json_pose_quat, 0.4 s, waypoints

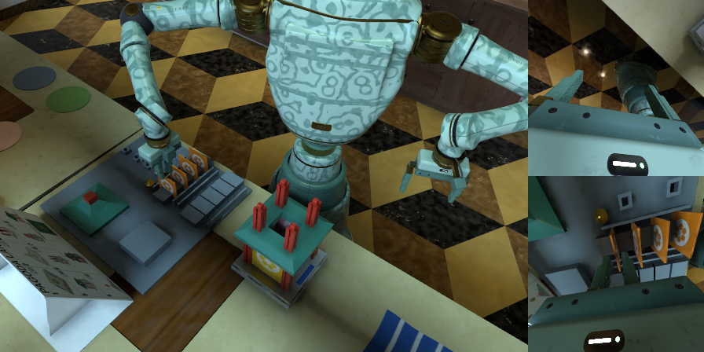R 372 -414 112, 0 0 -100, -91 41 0, 21. L 348 296 218, -1 -1 -100, 0 -100 1, 110. Base. Camera 1108 12 1009, -66 -12 -74, -23 97 5
{"right": {"position": [0.372, -0.414, 0.112], "rotation": [0.002, -0.543, 0.840, 0.000], "gripper": 0.021}, "left": {"position": [0.348, 0.296, 0.218], "rotation": [0.004, 1.000, 0.000, -0.004], "gripper": 0.110}, "base": [0.000, 0.000, 0.000]}

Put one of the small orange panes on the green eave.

{"right": {"position": [0.372, -0.414, 0.054], "rotation": [-0.002, -0.543, 0.840, -0.001]}}
